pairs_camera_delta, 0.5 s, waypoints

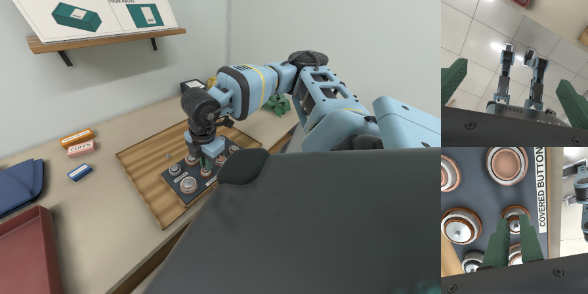R -46 58 475, -1 71 71, 76 46 -45, 14. L -241 140 26, 0 70 71, 51 -61 61, 110. Base. Head -60 45. Camera 437, 0 -70 -71

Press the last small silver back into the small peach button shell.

R: position x=-69 y=-44 z=+10 rotation rx=-0.1 ry=-0.1 rz=+0.1 grip=+3 | L: position x=+0 y=+0 z=+0 | base forward=+0 left=+0 turn_left=+0.0 | head pan=+0.0 tilt=-0.1
